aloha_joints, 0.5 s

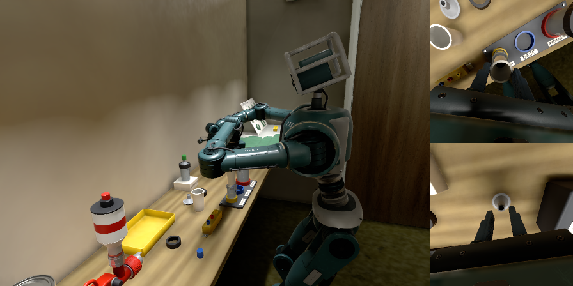R joints 95 39 -107 80 97 -77 39, 541 -240 73, -1 0 -100, 0 -100 0, 29. L joints 85 23 -76 116 -95 97 -134, 370 21 172, 10 -10 -99, -70 -71 0, 42. Torso joints 400. Base. Camera 66 1090 606, 32 -91 -28, -95 -32 -5
[1.482, 0.410, -1.331, 2.028, -1.656, 1.697, -2.332, 0.38, 1.653, 0.680, -1.873, 1.388, 1.686, -1.341, 0.682, 0.26, 0.400, 0.000, 0.000, 0.000]

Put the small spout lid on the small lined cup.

[1.416, 0.433, -1.382, 2.049, -1.746, 1.632, -2.339, 0.38, 1.603, 0.674, -1.880, 1.379, 1.650, -1.291, 0.688, 0.26, 0.400, 0.000, 0.000, 0.000]
